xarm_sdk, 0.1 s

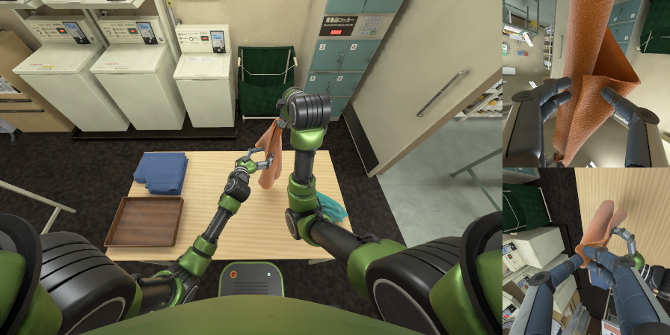R 597 -110 1386, 41 9 -91, -91 1 -41, 0, tips 0 -11 145, 12 3 146, -12 5 147. L 601 -64 1186, 66 -73 -17, 72 68 -9, 44, tips 0 31 146, 12 -30 146, -12 -29 146. Base. Head 0 57. Camera 125 0 1831, 53 0 -85, 0 -100 0
right.set_servo_cartesian([597.5, -109.6, 1385.8, -155.5, 5.2, -88.5])
right.set_gripper_position(0)
right.move_thumb(0.0, -11.3, 144.6)
right.move_index(11.5, 3.5, 146.0)
right.move_middle(-11.5, 4.7, 147.0)
left.set_servo_cartesian([601.4, -64.4, 1186.1, -150.7, 78.8, 162.1])
left.set_gripper_position(294)
left.move_thumb(0.0, 31.1, 145.7)
left.move_index(11.5, -29.8, 146.4)
left.move_middle(-11.5, -29.4, 146.3)
base.move(0.0, 0.0, 0.0)
head.move(-0.1, 57.2)

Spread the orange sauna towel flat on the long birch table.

right.set_servo_cartesian([597.3, -109.4, 1386.0, -155.5, 5.2, -88.5])
right.move_thumb(0.0, 9.1, 134.2)
right.move_index(11.5, -12.7, 137.8)
right.move_middle(-11.5, -12.6, 138.0)
left.set_servo_cartesian([603.6, -63.8, 1186.0, -150.8, 78.8, 162.0])
left.move_thumb(0.0, 31.2, 145.6)
left.move_index(11.5, -29.9, 146.3)
left.move_middle(-11.5, -29.5, 146.2)
base.move(-0.1, 0.2, 0.0)
